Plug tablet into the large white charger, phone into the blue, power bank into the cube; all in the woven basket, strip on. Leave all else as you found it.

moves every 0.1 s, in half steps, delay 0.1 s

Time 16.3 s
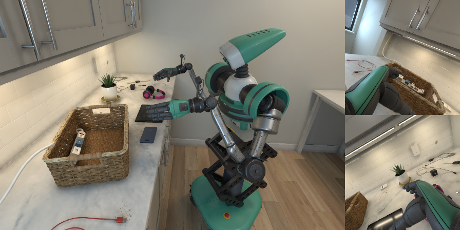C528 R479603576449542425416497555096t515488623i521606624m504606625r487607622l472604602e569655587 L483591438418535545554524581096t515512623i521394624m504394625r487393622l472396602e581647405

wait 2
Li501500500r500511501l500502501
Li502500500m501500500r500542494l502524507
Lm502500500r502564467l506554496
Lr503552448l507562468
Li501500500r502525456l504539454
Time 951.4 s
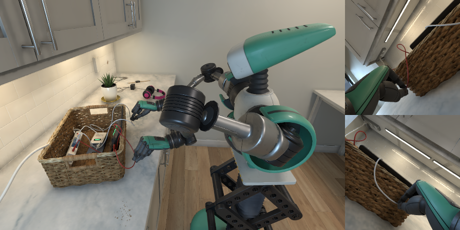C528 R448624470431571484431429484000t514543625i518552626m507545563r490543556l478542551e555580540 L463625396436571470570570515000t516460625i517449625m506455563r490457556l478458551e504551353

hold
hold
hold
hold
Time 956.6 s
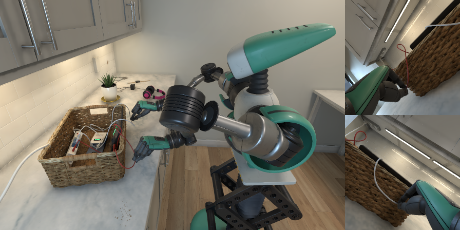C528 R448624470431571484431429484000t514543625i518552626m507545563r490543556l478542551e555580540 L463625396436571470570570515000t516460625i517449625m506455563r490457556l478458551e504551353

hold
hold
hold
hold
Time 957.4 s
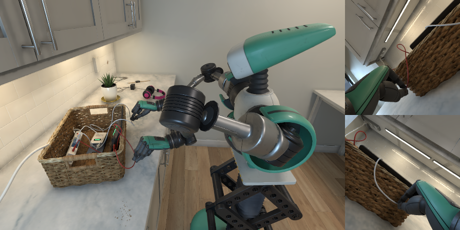C528 R448624470431571484431429484000t514543625i518552626m507545563r490543556l478542551e555580540 L463625396436571470570570515000t516460625i517449625m506455563r490457556l478458551e504551353

hold
hold
hold
hold
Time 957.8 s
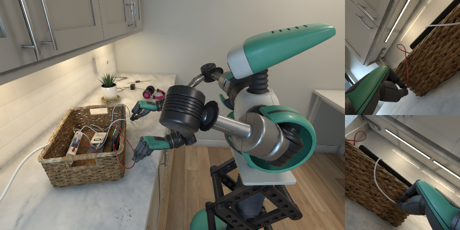C528 R448624470431571484431429484000t514543625i518552626m507545563r490543556l478542551e555580540 L463625396436571470570570515000t516460625i517449625m506455563r490457556l478458551e504551353

hold
hold
hold
hold
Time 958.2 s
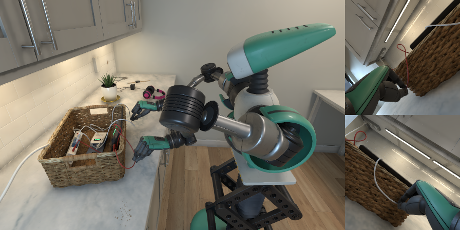C528 R448624470431571484431429484000t514543625i518552626m507545563r490543556l478542551e555580540 L463625396436571470570570515000t516460625i517449625m506455563r490457556l478458551e504551353

hold
hold
hold
hold
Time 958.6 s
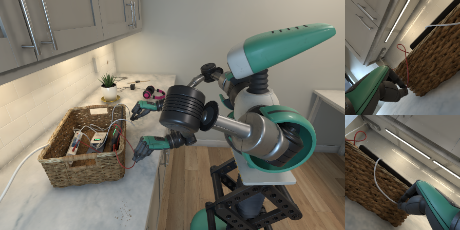C528 R448624470431571484431429484000t514543625i518552626m507545563r490543556l478542551e555580540 L463625396436571470570570515000t516460625i517449625m506455563r490457556l478458551e504551353

hold
hold
hold
R506464499 L503466503502500499500
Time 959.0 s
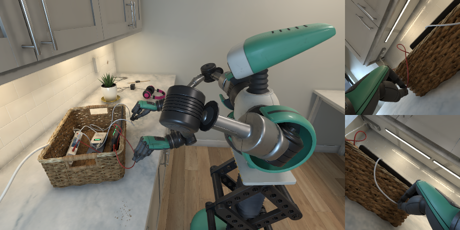C528 R448624470431571484431429484000t514543625i518552626m507545563r490543556l478542551e555580540 L463625396436571470570570515000t516460625i517449625m506455563r490457556l478458551e504551353

R512430501 L509432505501500497500e525454473
R515412504 L511414506503500497500e533448467
R512412503 L510414507503500497500e533454467
R501414502 L501416506502500495500e534460464
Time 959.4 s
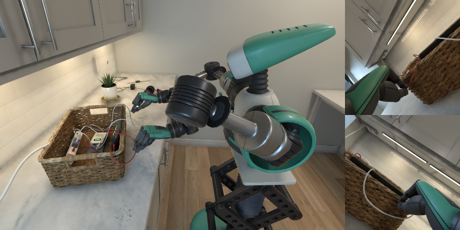C528 R451608470431571484431429484000t514543625i518552626m507545563r490543556l478542551e561577541 L465609397438573471572568516000t516460625i517449625m506455563r490457556l478458551e510542346

R487414501501500497500t501504498i499495498m500500502r500500502l500500502 L489418505502500495500e534464464
R473420499500500496500t501502498i499498499m500499505r500499505l501499504 L475422503504500494500e531474462
R458426495500500496500t501502498m500499507r500498506l501498505 L459426501506500495500e527482463
R444436493500500496500t501505498i501495499e457448478 L443438500508502494500e521490468
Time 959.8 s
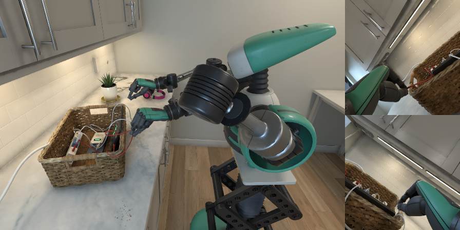C528 R445591470432572485430431484000t514541625i516553626m507544567r490542560l479540554e558570540 L461592398441576474575564518000t516460625i517449625m506455563r490457556l478458551e517536339

R434448491501500493500t501505498m500500502 L431452499509502491500e511500475
R425460491502500490500r500500499 L422468499509502487500e501508482
R420478489503500488500m500500499l500501499 L418484499510502484500e491516491
R414488487502500486500 L416496499510502484500e485520500
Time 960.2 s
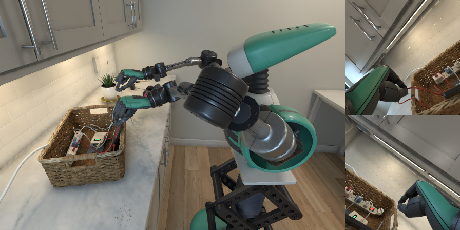C528 R432583469437576486426435483000t514541624i517552626m507544569r490541561l479540556e549561535 L447586398447582479580557521000t516460625i517449625m506455563r490457556l478458551e518536335

R419494487503500488500 L420502499511500486500e481520507
R449498490501500493500 L449504499507500492500
R483500497
L501500502
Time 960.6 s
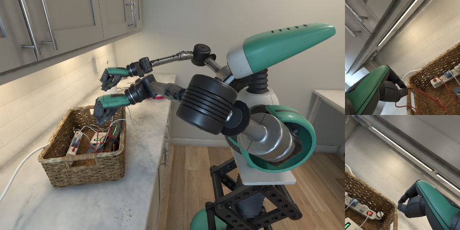C528 R418582466443581487421441482000t514541624i517552626m507544569r490541561l478540555e538552524 L434586398454588484584548524000t516460625i517449625m506455563r490457556l478458551e515540336

hold
Rt501504498
Ri501496499
R497502499 L499504498
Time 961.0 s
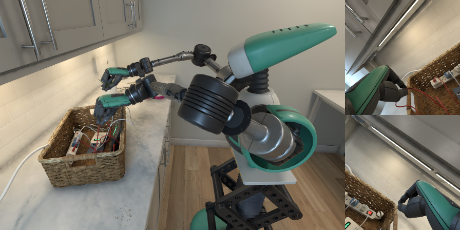C528 R419582467442581487421441482000t514541624i517552626m507544569r490541561l478540555e538552524 L434586398454587484584549524000t516460625i517449625m506455563r490457556l478458551e515540336

R497502499i501497499
hold
hold
L500500500
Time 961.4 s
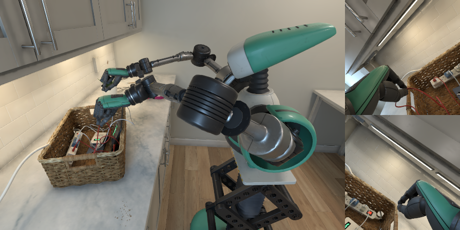C528 R418583467442581487421441482000t514540624i518550625m507544569r490541561l478540555e537552524 L434586398454587484584549524000t516460625i517449625m506455563r490457556l478458551e515540336

Rt500504499i500500499
Rr500500501
Rm500500501l501499501
Rt501504498i500502500m500500502r500500502
